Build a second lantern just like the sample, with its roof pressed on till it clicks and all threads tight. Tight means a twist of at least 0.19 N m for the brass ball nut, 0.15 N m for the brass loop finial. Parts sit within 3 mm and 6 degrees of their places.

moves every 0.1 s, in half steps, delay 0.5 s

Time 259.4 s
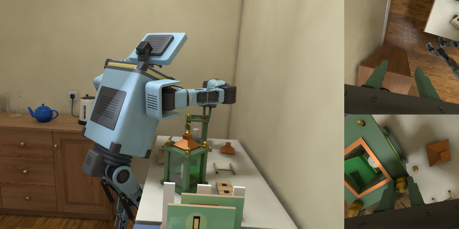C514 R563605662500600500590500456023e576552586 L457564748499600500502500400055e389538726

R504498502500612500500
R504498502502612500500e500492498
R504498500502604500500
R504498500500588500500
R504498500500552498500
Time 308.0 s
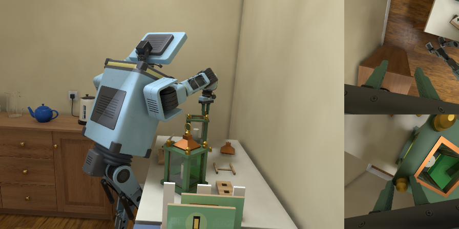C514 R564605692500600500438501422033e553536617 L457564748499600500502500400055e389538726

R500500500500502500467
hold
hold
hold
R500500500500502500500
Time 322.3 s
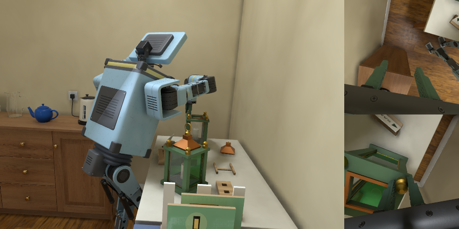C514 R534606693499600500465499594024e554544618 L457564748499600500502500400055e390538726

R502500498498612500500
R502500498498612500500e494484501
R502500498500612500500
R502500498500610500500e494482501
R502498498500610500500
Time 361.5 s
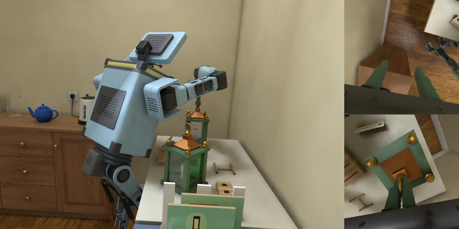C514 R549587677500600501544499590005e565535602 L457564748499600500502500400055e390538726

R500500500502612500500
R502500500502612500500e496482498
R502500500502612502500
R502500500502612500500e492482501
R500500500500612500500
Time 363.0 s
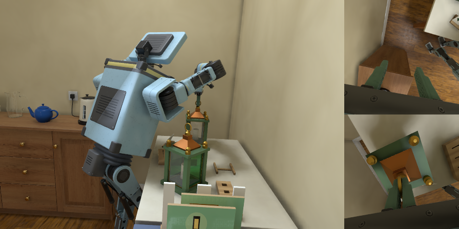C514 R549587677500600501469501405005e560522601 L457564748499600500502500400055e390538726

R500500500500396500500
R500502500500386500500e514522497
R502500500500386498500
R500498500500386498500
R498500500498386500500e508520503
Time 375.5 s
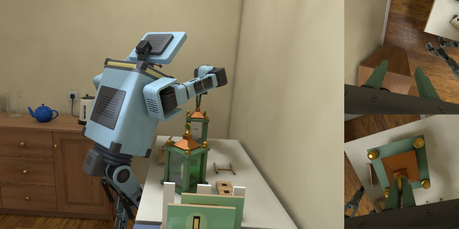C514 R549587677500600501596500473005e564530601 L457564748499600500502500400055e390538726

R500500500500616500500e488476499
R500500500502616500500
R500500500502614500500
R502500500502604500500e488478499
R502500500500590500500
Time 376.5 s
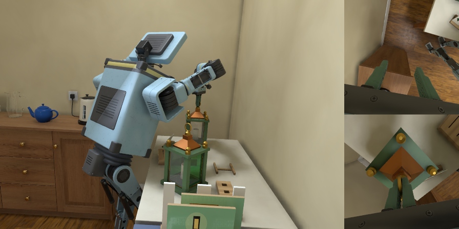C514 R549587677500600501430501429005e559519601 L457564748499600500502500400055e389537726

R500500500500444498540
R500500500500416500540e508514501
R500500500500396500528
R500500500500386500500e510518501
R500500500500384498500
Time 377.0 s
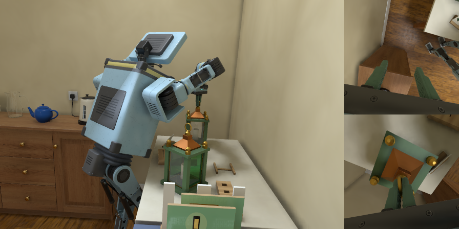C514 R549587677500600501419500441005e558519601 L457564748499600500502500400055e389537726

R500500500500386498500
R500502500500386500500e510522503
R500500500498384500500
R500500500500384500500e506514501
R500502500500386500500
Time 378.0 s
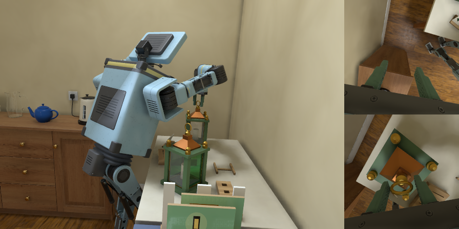C514 R549587677500600501580501440050e564529601 L457564748499600500502500400055e389537726

R500498500500448500500
R500496500500482500500
R500502500
R500502500500500500500
R500500500500504500460
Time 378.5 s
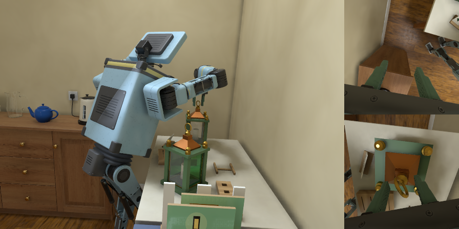C514 R549588677500600501589500545050e565534601 L457564748499600500502500400055e389538726

R500500500500524500460
R500500500500550500460e496486498
R500500500500574500467
R500498500500590500500
R500500500500598500500
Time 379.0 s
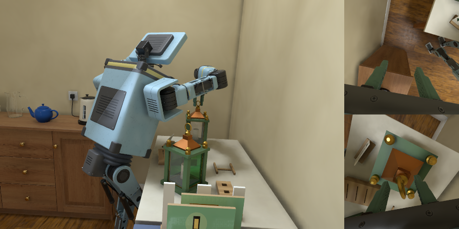C514 R549587677500600501581500559050e565534601 L457564748499600500502500400055e389538726

R500500500500598500500e494482499
R500500500502598500500
R500500500502598500500
R502500500500592500500e496486498
R502500500500584500500
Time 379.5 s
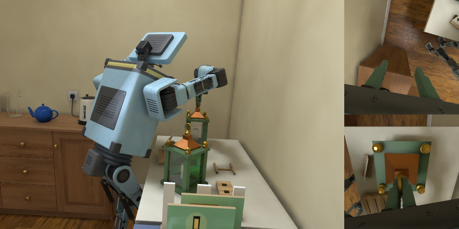C514 R549587677500600501600500502005e565532601 L457564748499600500502500400055e389538726

R500500500500574500500
R500500500500564500500e494488499
R502500500502558500500
R500500500502558500500
R502500500500558500500
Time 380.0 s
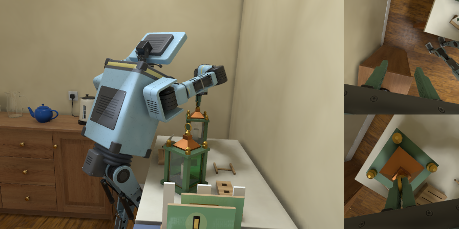C514 R549587677500600501571500430005e563528601 L457564748499600500502500400055e389537726

R502500500500554500500e492486503
R500500500500542500500
R500500500500480500500
hold
hold
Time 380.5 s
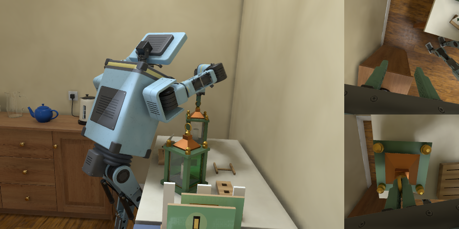C514 R548587677500600501517501402005e562526601 L457564748499600500502500400055e389538726

hold
hold
R500500500500512500500
R500500500500522500500
R500500500500518500500
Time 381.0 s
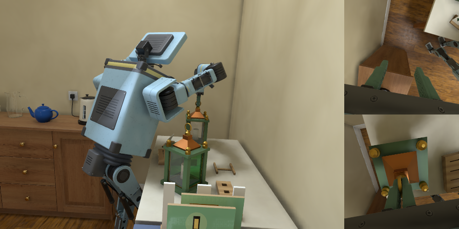C514 R549587677500600501505501400005e562525601 L457564748499600500502500400055e389538726

hold
hold
hold
hold
R500500500500502500540
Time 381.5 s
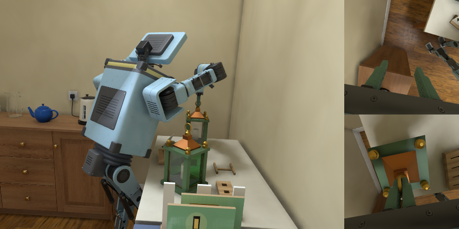C514 R549587677500600501496501400005e562525601 L457564748499600500502500400055e389538726

R500500500500502500540
R500500500500500500540
R500500500500500500500
hold
hold
R500506500
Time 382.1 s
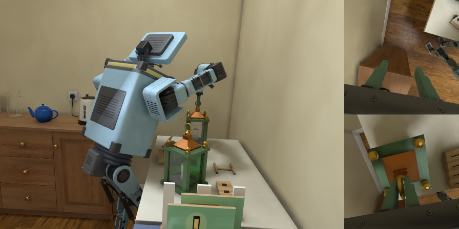C514 R549587677500600501494501400028e562525601 L457564748499600500502500400055e389538726

R500516500500498500500
R500528500
R500536498
R500536498
R500526500
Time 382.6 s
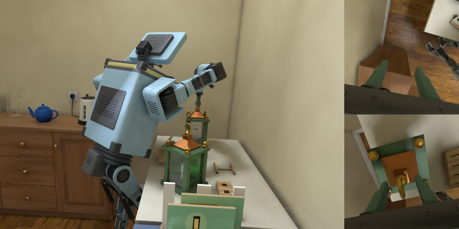C514 R549587677500600501494501400053e562525601 L457564748499600500502500400055e389538726

R500516500
hold
hold
R500500500500500500460
R500500500500500500460
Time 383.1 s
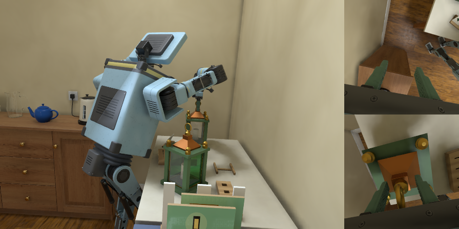C514 R549595677500600501495501400053e563528602 L457564748499600500502500400055e389538726

R500500502500500500460
R500500502500500500460
R500500500
hold
hold
hold
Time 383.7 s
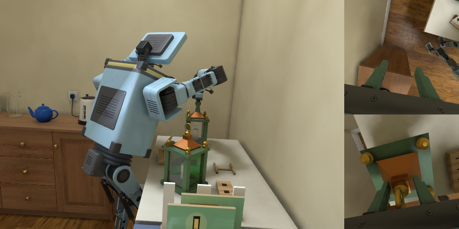C514 R549596677500600501495501400033e563529602 L457564748499600500502500400055e389538726

R500502500
R500508500
R500512500
R500516500
R500522500
R500526500
R500532500
R500534498
R500540498
R502500500
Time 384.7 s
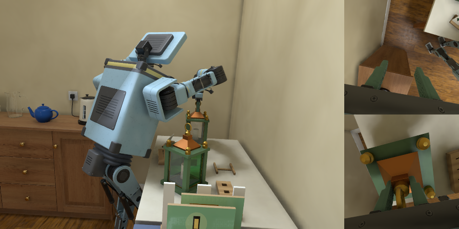C514 R549597677500600501495501400031e563530602 L457564748499600500502500400055e389537726

hold
hold
hold
hold
hold
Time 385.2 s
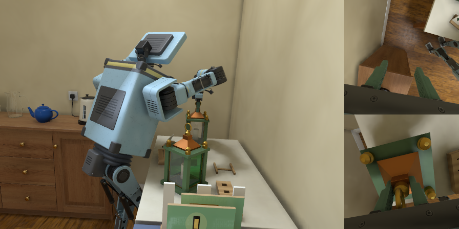C514 R549597677500600501496501400031e563530602 L457564748499600500502500400055e389538726

R500498500
R500496500 L500502500
hold
R500494500
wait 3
R500494498500500500523
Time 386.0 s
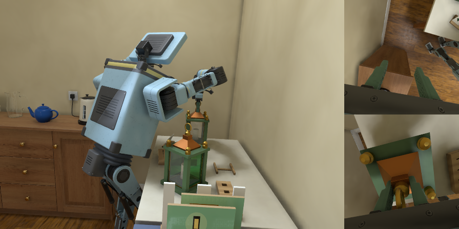C514 R549597677500600501496501400031e563530602 L457564748499600500502500400055e389538726

hold
hold
R500504500
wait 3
R500486500
R500470500
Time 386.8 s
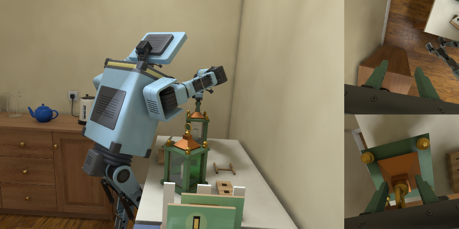C514 R549596677500600501496501400054e563530602 L457564748499600500502500400055e389538726

R500444500
R498424500e487462491
R484414499e480454496
R464420501500500500540
R442440501498500500540
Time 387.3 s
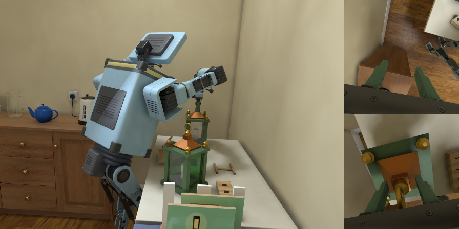C514 R549593677500600501496501400054e563529602 L457564748499600500502500400055e389538726

R424456503500500500540
R414468502500500500540
R414472502500500500540
R420476501498500502536e466474519
R432480502
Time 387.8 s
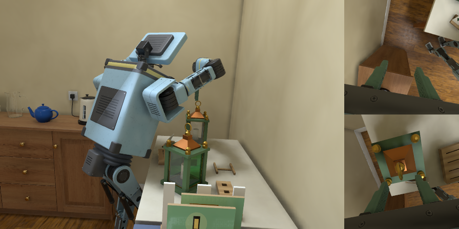C514 R543575677500600501496501400054e559520601 L457564748499600500502500400055e389538726

R452484502
R472494501
R488496499
hold
hold
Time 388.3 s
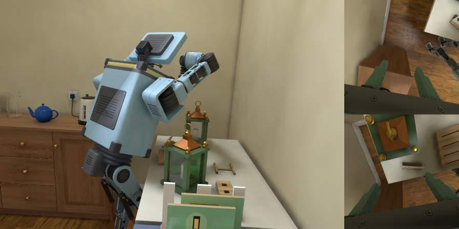C514 R520566677500600500495500400100e549512606 L457563748500600500502500400055e389537726

hold
hold
hold
hold
hold
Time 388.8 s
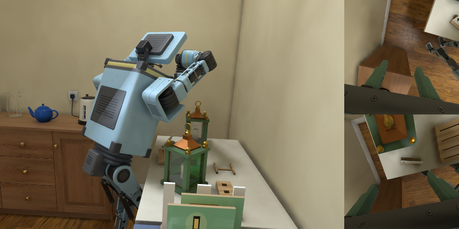C514 R516565677499600500496500400100e548511607 L457564748499600500502500400055e389537726

hold
hold
hold
hold
hold
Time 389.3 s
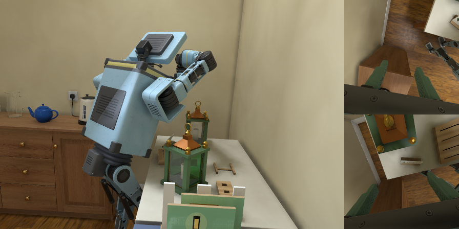C514 R516565677499600500496500400100e548511607 L457564748499600500502500400055e389537726

done
